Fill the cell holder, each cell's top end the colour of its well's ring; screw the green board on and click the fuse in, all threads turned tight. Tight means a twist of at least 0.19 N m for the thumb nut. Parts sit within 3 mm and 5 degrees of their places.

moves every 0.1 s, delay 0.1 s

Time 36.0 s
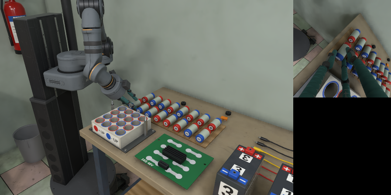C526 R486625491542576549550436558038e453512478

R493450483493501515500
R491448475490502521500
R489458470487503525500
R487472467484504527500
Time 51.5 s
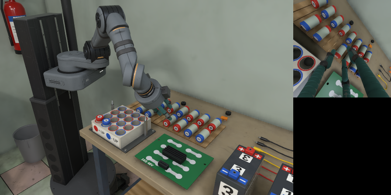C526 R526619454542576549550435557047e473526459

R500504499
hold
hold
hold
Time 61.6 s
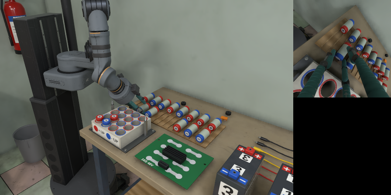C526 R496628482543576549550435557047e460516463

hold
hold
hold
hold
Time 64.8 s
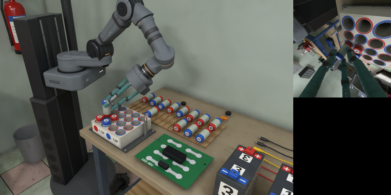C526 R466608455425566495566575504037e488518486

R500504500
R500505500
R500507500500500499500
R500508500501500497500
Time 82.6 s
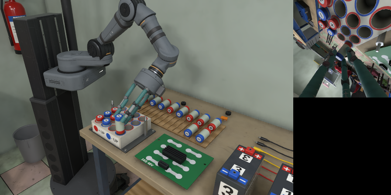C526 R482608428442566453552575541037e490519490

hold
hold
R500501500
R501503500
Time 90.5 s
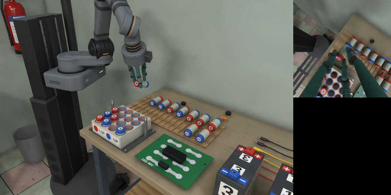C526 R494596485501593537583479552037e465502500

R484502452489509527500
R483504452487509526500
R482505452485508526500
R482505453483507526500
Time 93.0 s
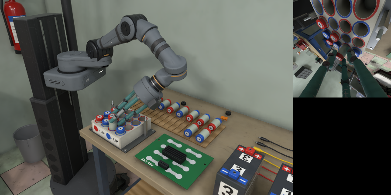C526 R474612433429570496570571505037e492532474

R501507500501500479500
R502507500502500474500
R502507500502500471500
R502507501502500470500
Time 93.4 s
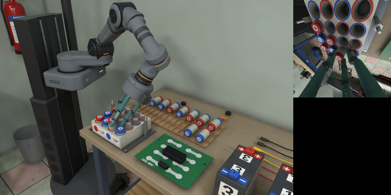C526 R474616433457590496590543506038e478520478

R502506500503500472500
R502505500503500475500
R502504500502501480500
R502503500501501486500
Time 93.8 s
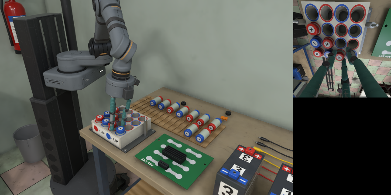C526 R474618432491600498599509506038e464512480

R503502500501500492500
hold
hold
hold
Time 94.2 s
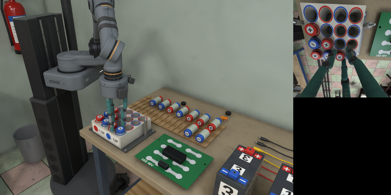C526 R474618432498600499600502506037e462511480

hold
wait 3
R502500500500498499510
R502500500500497499509
hold
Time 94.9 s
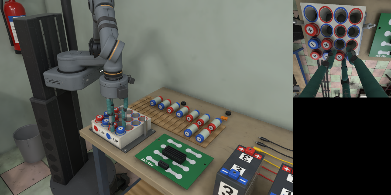C526 R475618433499600499600502508046e462511480

R499499500501499500500
R499494500
R501487500
R507474500501498499500
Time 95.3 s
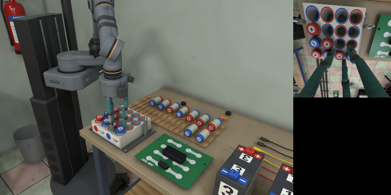C526 R475615432499600499600501509047e461510481

R514466501503495497500
R530473501506491494500
R545486502510486491500
R556495503512483488500
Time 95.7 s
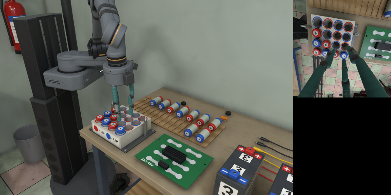C526 R487604433506599508597492522047e463509479

R561498503511482485500
R563499503511482483500
R563501503510482482500
R563507502509483481500
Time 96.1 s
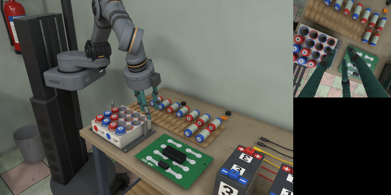C526 R513603435523593528583467544047e471518465

R562514503508483480500
R560522503507485479500
R556529503506487480500
R541530502504491485500
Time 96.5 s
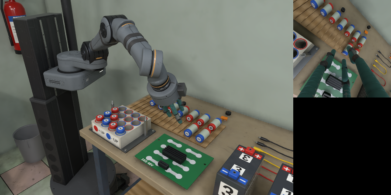C526 R539612436538581545559441556047e480537451

R526526501502494490500
R513517501501498494500
R505509500500500497500
R501504500
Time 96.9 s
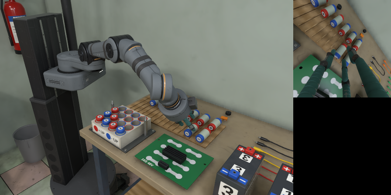C526 R546620436543576549550435557047e482548447

R501502500
hold
hold
R500502500
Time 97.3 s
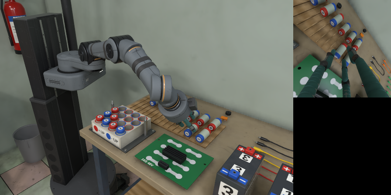C526 R546620436543576549550435557047e482548447

R500504501
R501509502
R502513502
R503515502e503510502
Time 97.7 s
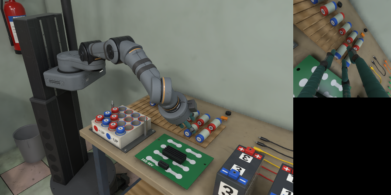C526 R546624437543576549550435557047e483549447

R503514502e503510503
R502509502e502507503
R501504501
R500502500
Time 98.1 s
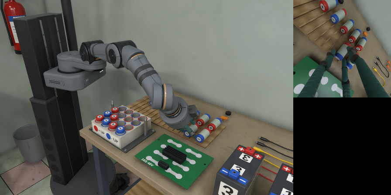C526 R547628438543576549550435557047e484553448

R500501500
hold
hold
R500500500500500500481
R500501500
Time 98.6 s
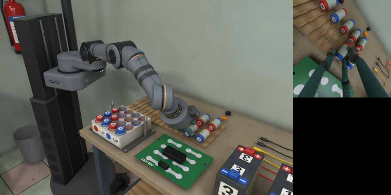C526 R547628438543576549550435557046e484553448

hold
hold
hold
R500500500
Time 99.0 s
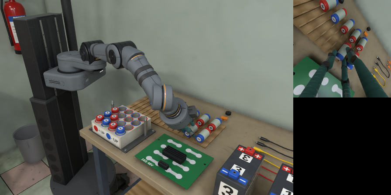C526 R547628438543576549550435557038e484553448

R500497500
R499492500
R496480503499500502500
R491467506498501506500
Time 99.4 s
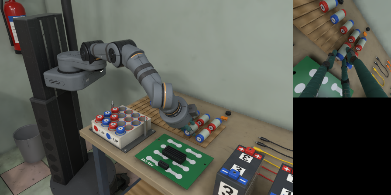C526 R547625438543577548551436558037e484549449

R482454511494501512500
R473449516491501517500
R465454520488502522500
R459464522487503525500
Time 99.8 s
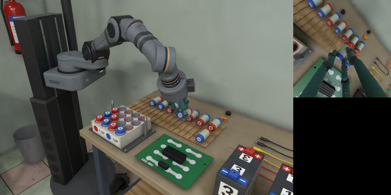C526 R536605444525590536565457563037e482527464

R457479523486503526500
R457492522485503526500
R457500522483504525500
R457502522482504525500
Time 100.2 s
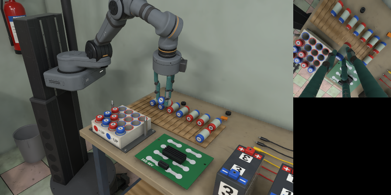C526 R518600454492599513577498563037e482514485

R456503522482504524500
R456504521481504524500
R455504520480503523500
R455503521480503522500
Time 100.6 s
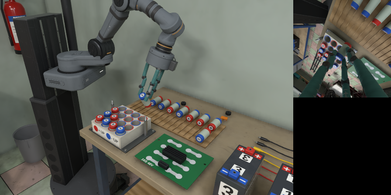C526 R499601463459590487574541553037e484510503

R457504520480503520500
R461506517481502518500e513510529
R470510513485501514500
R480512510490501510500
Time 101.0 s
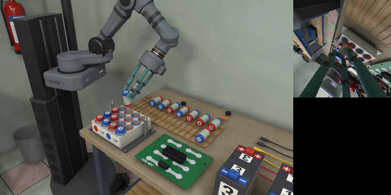C526 R482604471438571467562570536037e488513515

R489511504495501506500
R496507501
R499503501500500500500
hold
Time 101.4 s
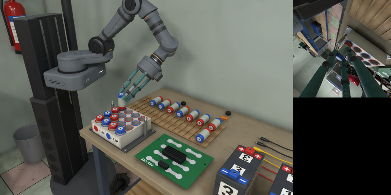C526 R479608472434566464558575532037e491516516

hold
hold
R500502499
R499503500500500499500
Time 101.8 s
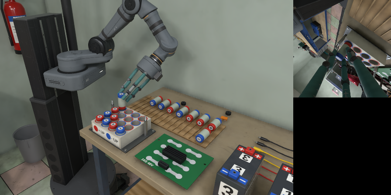C526 R479608472435566464558575532037e492516516

R499504500
R500504500
R501507500501500499500
R501509500501500497500
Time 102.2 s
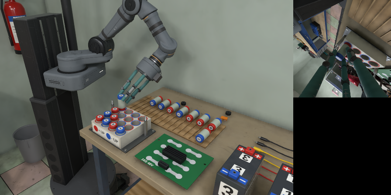C526 R479610472436568464559574532037e492516516

R500509500503500493500
R500507501507500488500
R501507501511500482500
R501507501513500478500
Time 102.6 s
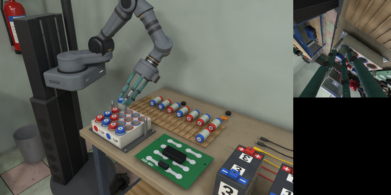C526 R479614472448580471570560539038e484511514

R500507501514500476500
R501507501514500475500
R501506501514501476500
R501505500513501478500
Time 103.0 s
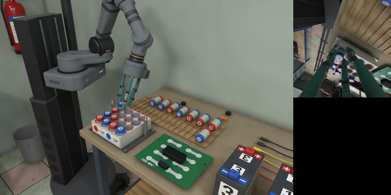C526 R479617472480597488585523547038e467502511

R501504500509500483500
R501503500506500488500
hold
R501502500502500499500
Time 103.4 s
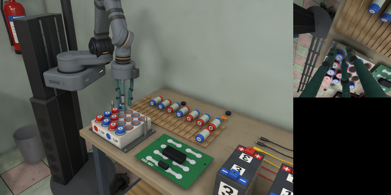C526 R479618471498600497588503548038e461500507

hold
R501500501
hold
hold
hold
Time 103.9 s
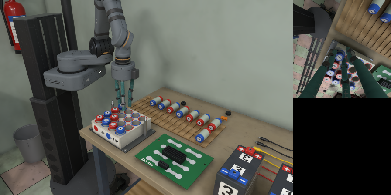C526 R479618471498600498588503548038e461500506

R501500501501499499510
R501500501501497499509
hold
R500499500500499500500
R500493500
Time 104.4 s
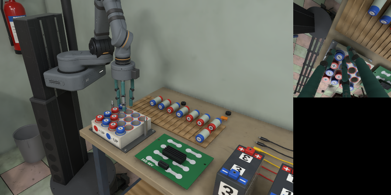C526 R479618471499600499586502551047e461500506

R502487499
R508485495502499498500
R518486490503498496500
R531492481505497493500
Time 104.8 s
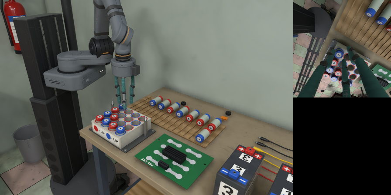C526 R482613470501600500586499552047e460499507

R543497475508496491500
R550499471509495489500
R552500469508494487500
R553499469508494486500
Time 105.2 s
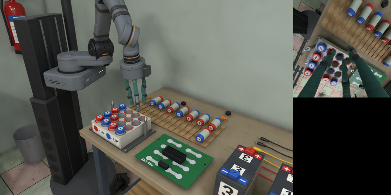C526 R500611459513598512581483556047e467505489

R553499469508495486500
R553499469508496486500
R553500469507496485500
R554500469507495485500
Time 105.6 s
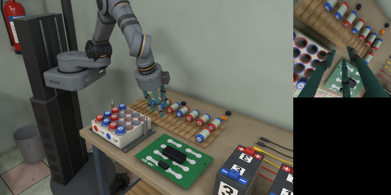C526 R523611446529592525571461559047e474517469

R553501469507495485500
R551506469506496485500
R548512471505497486500
R539517479504498488500
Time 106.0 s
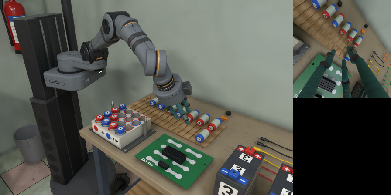C526 R545612433544582537557443559047e481539450

R528521485503499491500
R516517491
R507510496500501497500
R503504499
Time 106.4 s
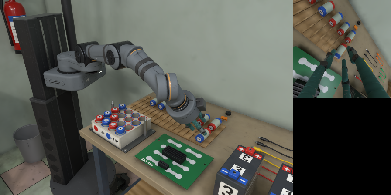C526 R555619428550576542550435558047e483554444

hold
R500501499
hold
hold
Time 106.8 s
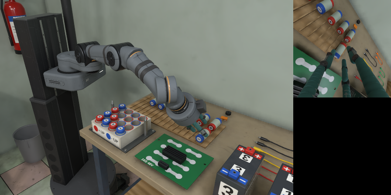C526 R556620428551575541549435558047e483553444

R500501500
R501503500
R502508500
R502512501
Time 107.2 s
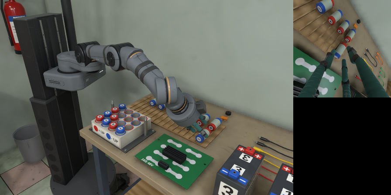C526 R556622428551575541550435558047e483555444

R503515502
R503514502
R502510501
R501506501
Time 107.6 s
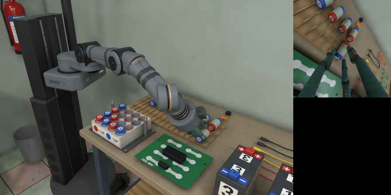C526 R557627429551575541549435558047e484558444

hold
hold
R500500499
hold
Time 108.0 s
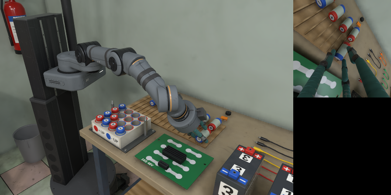C526 R557628429551575541549435558047e484558444

hold
R500501501500500500481
hold
hold
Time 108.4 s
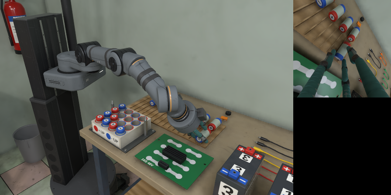C526 R557628429551575541549435558040e484558444

hold
hold
hold
R500497500
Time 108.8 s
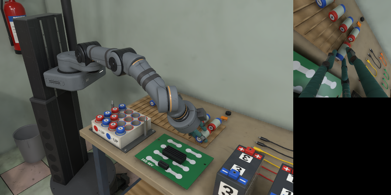C526 R557628429551575541550435558038e484558444

R499491500500501501500
R495477502500501504500
R489463504500501508500
R478451509500503515500
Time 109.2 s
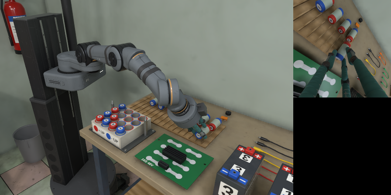C526 R555619430548578540554438557038e484551446

R467448513499505522500
R459455517498507527500
R455468518496508530500
R453484518495509531500
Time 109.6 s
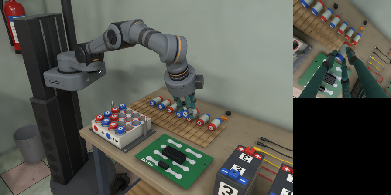C526 R539600436520593532578465552038e484534455

R452496518493510531500
R452502518491510531500
R451503519490509530500
R451504518488509529500
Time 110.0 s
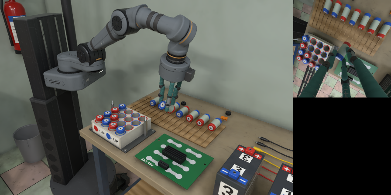C526 R519600443482596520591509540038e487525466

R450504517486510529500
R450503516484509528500
R451503516483508527500
R451504516482508525500
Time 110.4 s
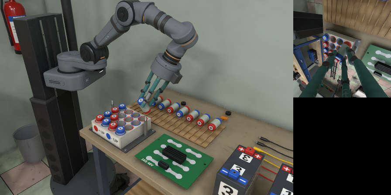C526 R498602450447585503583551520038e490520478

R454506514482506523500
R464509511485504518500e514506518
R476512508490503513500
R487511505494502507500
